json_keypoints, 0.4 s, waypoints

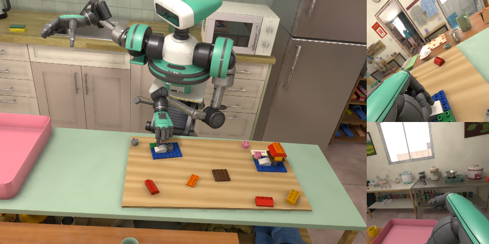R 388 -426 1225, 77 -11 -63, 6 -97 24, 96, tips 15 -12 123, 21 106 124, 4 106 125, -13 107 122, -28 104 102. L 438 18 854, 32 8 -94, -84 -44 -32, 0, tips 21 -44 80, 17 -48 125, 6 -44 74, -10 -40 67, -22 -38 60. Base. Camera 1468 273 1677, -83 -13 -55, -21 97 10
{"right": {"points": [296.0, -412.8, 1300.9, 384.4, -369.7, 1211.0, 391.8, -482.0, 1239.2], "thumb": [14.9, -12.0, 123.1], "index": [21.1, 105.6, 124.2], "middle": [3.9, 106.3, 125.3], "ring": [-12.6, 106.7, 121.6], "little": [-28.2, 104.4, 102.2]}, "left": {"points": [399.7, 8.5, 967.6, 430.0, 13.8, 851.1, 446.7, 22.6, 857.6], "thumb": [20.8, -43.9, 80.4], "index": [17.3, -48.4, 124.7], "middle": [6.2, -43.8, 74.4], "ring": [-10.3, -40.3, 66.5], "little": [-22.0, -38.4, 59.5]}, "base": [0.0, 0.0, 0.000]}

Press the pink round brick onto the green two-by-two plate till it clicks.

{"right": {"points": [295.8, -412.7, 1300.8, 384.3, -369.6, 1210.9, 391.6, -481.9, 1239.2]}, "left": {"points": [399.8, 8.4, 981.0, 430.1, 13.5, 864.6, 446.9, 22.3, 871.1], "thumb": [20.7, -43.8, 80.4], "index": [17.4, -47.5, 124.0], "middle": [5.9, -44.4, 74.8], "ring": [-10.3, -40.3, 66.4], "little": [-21.9, -38.4, 59.4]}, "base": [0.1, 0.1, 0.001]}
